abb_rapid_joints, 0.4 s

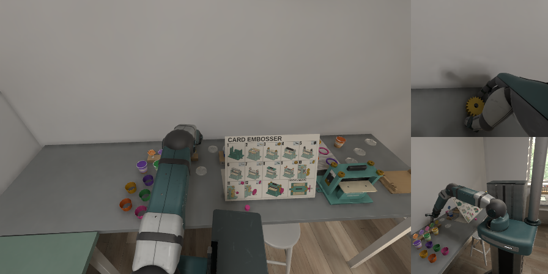R joints 89 68 64 5 36, 108 -764 866, 36 -18 -92, -45 -89 0, 34, tips 15 13 124, 15 81 125, 6 44 75. Torso joints 681. Base. Head -84 40. Camera -52 88 1643, 7 -77 -64, -100 -10 0
MoveAbsJ [88.8,67.8,63.8,5.4,36.1], vmax, fine, tool0;
g_MoveTo 34.1;
Set_thumb [15.2,13.1,124.3];
Set_index [15.3,80.9,125.5];
Set_middle [6.1,43.7,74.7];
Set_torso [680.7];
Set_base [0.0,0.0,0.0];
Set_head [-84.5,39.7];

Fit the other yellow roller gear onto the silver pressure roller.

MoveAbsJ [88.8,68.0,63.7,5.2,36.1], vmax, fine, tool0;
g_MoveTo 25.7;
Set_thumb [15.2,19.0,124.3];
Set_index [15.3,75.9,125.5];
Set_middle [6.1,43.7,74.8];
